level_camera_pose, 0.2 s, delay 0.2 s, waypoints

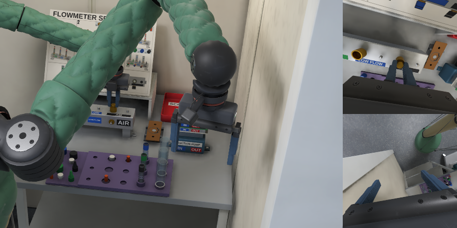R 114 707 959, 0 100 0, -96 0 28, 110. L -139 1137 1815, 1 100 0, 100 -1 -8, 17. Base. Camera 1272, 4 54 84, 100 -7 0
R528677490500600500404500528110 L465784704501600500600499492017 B500500500

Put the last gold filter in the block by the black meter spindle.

R529677490500600500404500528110 L465784704500600500600500492029 B500500499
